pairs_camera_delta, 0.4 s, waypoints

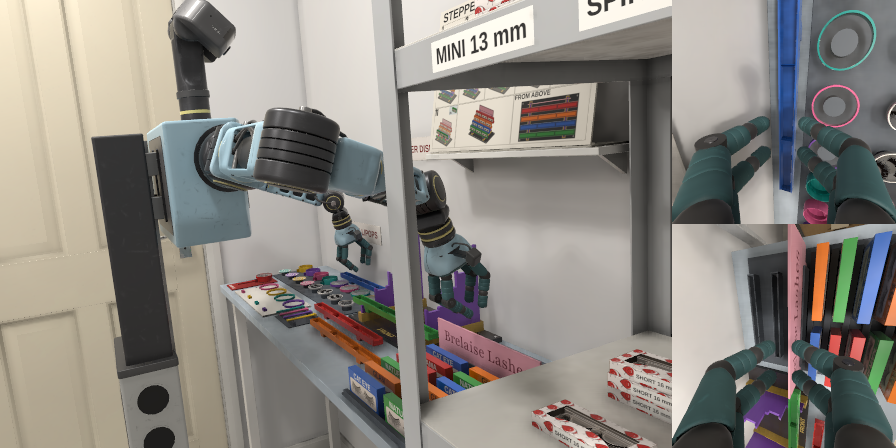R 233 140 940, 42 86 29, -81 50 -31, 16, tips 19 -16 131, 19 16 131, -19 16 131, -19 -16 131. L 72 126 1686, 36 90 25, -84 43 -33, 29, tips 19 22 131, 19 -23 131, -19 -23 131, -19 23 131. Base. Camera 451, -9 -99 -14

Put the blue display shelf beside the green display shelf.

R: position x=+0 y=+0 z=+0 grip=+1 thumb thumb_x=+0 thumb_y=+0 thumb_z=+0 index index_x=+0 index_y=+1 index_z=+0 middle middle_x=+0 middle_y=+1 middle_z=+0 ring ring_x=+0 ring_y=-1 ring_z=+0 | L: position x=+11 y=+59 z=+29 rotation rx=+0.6 ry=-0.5 rz=-0.7 grip=+1 thumb thumb_x=+0 thumb_y=+0 thumb_z=+0 index index_x=+0 index_y=+0 index_z=+0 middle middle_x=+0 middle_y=+0 middle_z=+0 ring ring_x=+0 ring_y=+0 ring_z=+0 | base forward=+0 left=+0 turn_left=+0.0
